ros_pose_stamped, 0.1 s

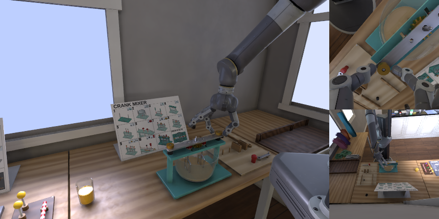R 419 265 1000, 2 5 -100, 27 96 5, 35, tips 0 -30 176, 30 124 157, 0 28 178, -30 124 157. Base. Camera -318 446 1342, 94 8 -32, 9 -100 1
pose: {position: {x: 0.4195, y: 0.2645, z: 0.9999}, orientation: {x: 0.136, y: 0.990, z: 0.026, w: 0.005}}
gripper: {position: 0.0347}
thumb: {thumb_x: 0.0000, thumb_y: -0.0300, thumb_z: 0.1758}
index: {index_x: 0.0303, index_y: 0.1243, index_z: 0.1569}
middle: {middle_x: 0.0000, middle_y: 0.0280, middle_z: 0.1781}
ring: {ring_x: -0.0303, ring_y: 0.1245, ring_z: 0.1568}
base: {forward: 0.0000, left: 0.0000, turn_left: 0.000}

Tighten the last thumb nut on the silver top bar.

pose: {position: {x: 0.4194, y: 0.2646, z: 0.9999}, orientation: {x: 0.136, y: 0.990, z: 0.026, w: 0.005}}
gripper: {position: 0.0273}
thumb: {thumb_x: 0.0000, thumb_y: -0.0250, thumb_z: 0.1759}
index: {index_x: 0.0303, index_y: 0.1242, index_z: 0.1571}
middle: {middle_x: 0.0000, middle_y: 0.0230, middle_z: 0.1781}
ring: {ring_x: -0.0303, ring_y: 0.1245, ring_z: 0.1567}
base: {forward: 0.0002, left: 0.0000, turn_left: 0.000}
